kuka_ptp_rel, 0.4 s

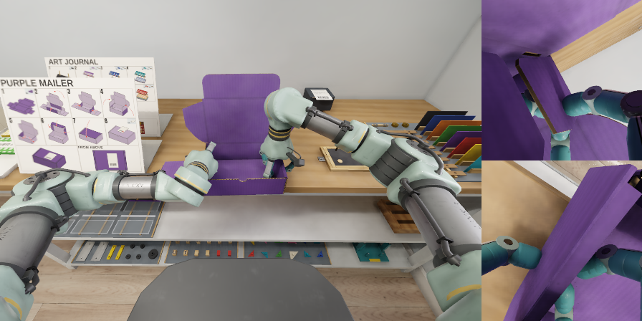R joints 79 23 -73 87 125 -129 16, 545 -108 16, 0 -1 -100, -2 100 -1, 27, tips 0 -27 131, 15 11 127, -15 11 126. L joints 71 33 -88 124 42 -112 35, 591 112 53, 91 1 -41, 0 100 1, 0, tips 0 9 133, 4 -5 132, -6 -5 132. Torso joints 233. Base. Head 0 43. Camera 108 -1 474, 73 0 -68, 0 -100 0

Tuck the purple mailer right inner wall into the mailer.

R: PTP_REL {A1 0.41, A2 0.31, A3 -0.77, A4 0.10, A5 0.30, A6 -0.56, A7 0.26}
R: GRIP(5.5)
R: SET_thumb({thumb_x 0.0, thumb_y 6.6, thumb_z -1.0})
R: SET_index({index_x -2.9, index_y -0.8, index_z 1.4})
R: SET_middle({middle_x 2.4, middle_y -2.2, middle_z 2.1})
L: PTP_REL {A1 0.00, A2 -0.04, A3 0.01, A4 -0.01, A5 0.03, A6 -0.05, A7 0.01}
L: GRIP(4.7)
